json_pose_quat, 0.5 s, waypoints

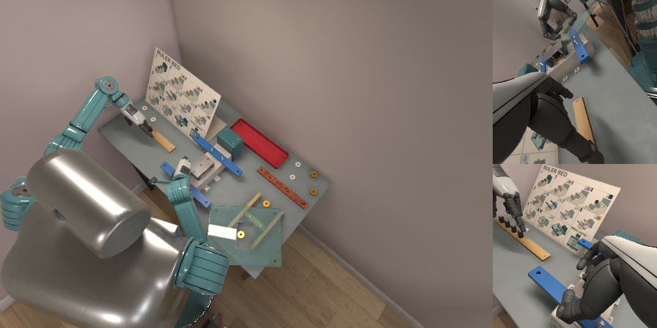R 378 26 133, 8 47 -88, 99 -11 3, 24, tips 16 19 106, 16 74 108, 6 43 74. L 519 254 110, 0 0 -100, 20 98 0, 71, tips 15 12 123, 15 -104 124, 6 -43 75. Base. Camera 19 -303 1120, 44 7 -90, 30 -95 7
{"right": {"position": [0.378, 0.026, 0.133], "rotation": [0.151, -0.719, -0.651, -0.190], "gripper": 0.024, "thumb": [0.016, 0.019, 0.106], "index": [0.016, 0.074, 0.108], "middle": [0.006, 0.043, 0.074]}, "left": {"position": [0.519, 0.254, 0.110], "rotation": [0.002, -0.099, -0.995, 0.000], "gripper": 0.071, "thumb": [0.015, 0.012, 0.123], "index": [0.015, -0.104, 0.124], "middle": [0.006, -0.043, 0.075]}, "base": [0.000, 0.000, 0.000]}

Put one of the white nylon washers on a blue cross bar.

{"right": {"position": [0.413, -0.055, 0.136], "rotation": [0.135, -0.702, -0.681, -0.159], "gripper": 0.017, "thumb": [0.016, 0.022, 0.107], "index": [0.016, 0.072, 0.108]}, "left": {"position": [0.541, 0.260, 0.104], "rotation": [0.008, 0.101, -0.995, 0.004], "gripper": 0.044, "thumb": [0.015, -0.003, 0.125], "index": [0.015, -0.079, 0.108], "middle": [0.006, -0.043, 0.074]}}
